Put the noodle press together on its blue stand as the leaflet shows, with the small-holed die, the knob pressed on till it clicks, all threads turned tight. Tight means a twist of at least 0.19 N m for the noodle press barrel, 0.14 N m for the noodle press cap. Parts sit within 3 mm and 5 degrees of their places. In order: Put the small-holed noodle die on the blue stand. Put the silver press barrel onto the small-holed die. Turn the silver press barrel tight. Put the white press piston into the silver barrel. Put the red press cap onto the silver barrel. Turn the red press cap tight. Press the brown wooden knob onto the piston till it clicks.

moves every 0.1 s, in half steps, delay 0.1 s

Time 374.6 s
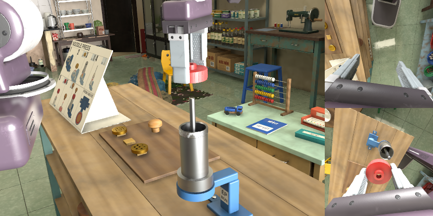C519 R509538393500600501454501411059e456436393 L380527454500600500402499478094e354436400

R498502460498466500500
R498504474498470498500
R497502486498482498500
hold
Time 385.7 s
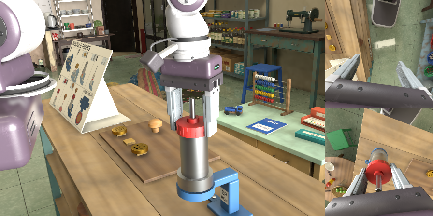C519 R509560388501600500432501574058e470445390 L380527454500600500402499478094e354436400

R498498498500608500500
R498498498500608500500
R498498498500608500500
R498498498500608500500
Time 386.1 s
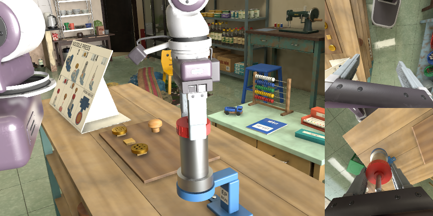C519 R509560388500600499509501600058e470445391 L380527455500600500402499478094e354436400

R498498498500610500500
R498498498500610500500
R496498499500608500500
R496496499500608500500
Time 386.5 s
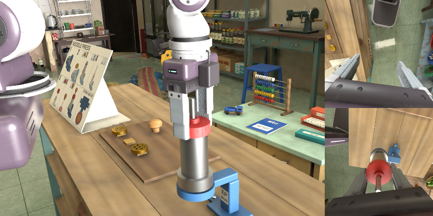C519 R509560388500600499580501560058e471445391 L380527455500600500402499478094e354436400

R496496499500610500500
R496496499500608500500
R496496499500608500500e508496498 Le500502500
R496496499500610500500
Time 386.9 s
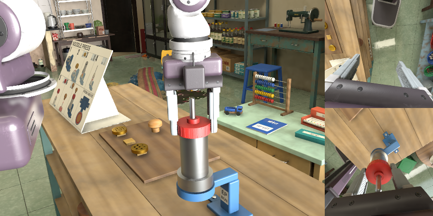C519 R509561388500600500598500481058e471445390 L380527454500600500402499478094e354436400

R496496499500610500500
R496496499500602500500
R496496499500562500500
R496496499500520500500
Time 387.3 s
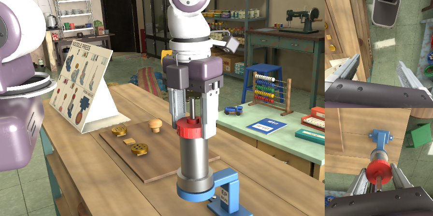C519 R509561388500600500564500423058e471445390 L380527454500600500402499478094e354436400

hold
hold
R496496499500500500512
hold
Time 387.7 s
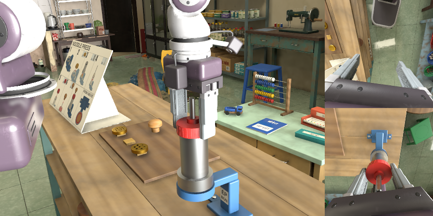C519 R508561388499600500562501422071e471445390 L380527454500600500402499478094e354436400

hold
hold
R500500500500474500500
R500498500500430500500
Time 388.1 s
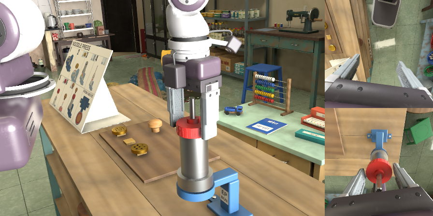C519 R508560388500600500568500427070e471445390 L380527454500600500402499478094e354436400

R498498500500400500500
R498498498500392500500
R498498498500392500500
R498498500500392500500
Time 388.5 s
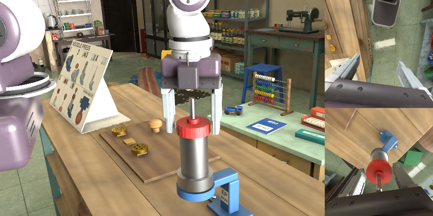C519 R508560388500600499600500498070e471445390 L380527454500600500402499478094e354436400

R498498500502392500500
R498498498502392500500
R498498498500390500500
R498498500500392500500
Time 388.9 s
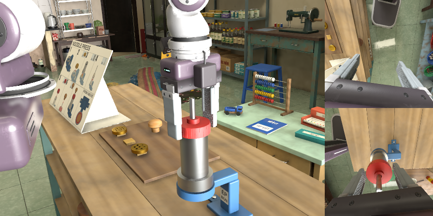C519 R508560388500600500568500573070e471445390 L380527454500600500402499478094e354436400

R498498500500392500500
R498498498500392500500
R498498498500392500500
R498498498500392500500
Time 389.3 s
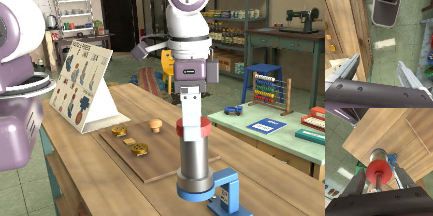C519 R508560388500600500492500600070e471445390 L380527454500600500402499478094e354436400

R498498500500392500500
R498498500500392500500
R498498500500390500500
R498498498500392500500
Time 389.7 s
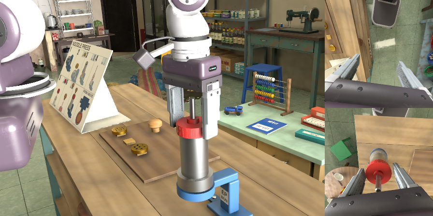C519 R508560388500600500421500561070e471445390 L380527454500600500402499478094e354436400

R498500498500392500500
R498500498500392500500
R498498500502408500500
R498500500502436500500
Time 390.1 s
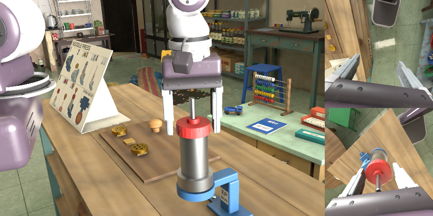C519 R508560388500600500401500487070e471445390 L380527454500600500402499478094e354436400

R498500498500464498500
hold
R498498500500498500500
hold
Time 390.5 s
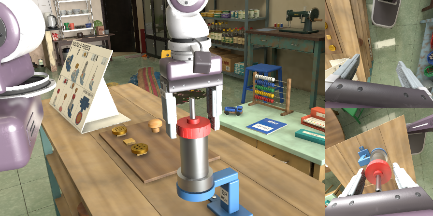C519 R508561388500600500404500471070e471445390 L380527454500600500402499478094e354436400

R498498500500500500478
hold
R498498498
hold
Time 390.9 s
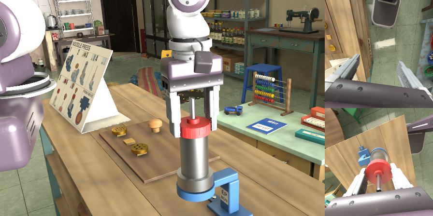C519 R509561388500600500404500471058e471445390 L380527454499600500402499478094e354436400

R498500498500526500500
R498500498500570500500
R498498498500600500500
R498498498500608500500
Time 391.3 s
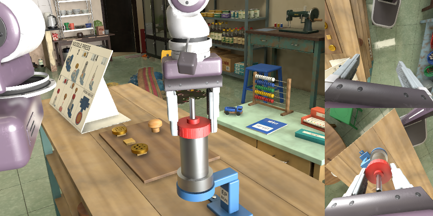C519 R509561388500600500401500517058e471445390 L380527454500600500402499478094e354436400

R496498499500608500500
R496498499500608500500
R496498499500608500500
R496498499500608500500
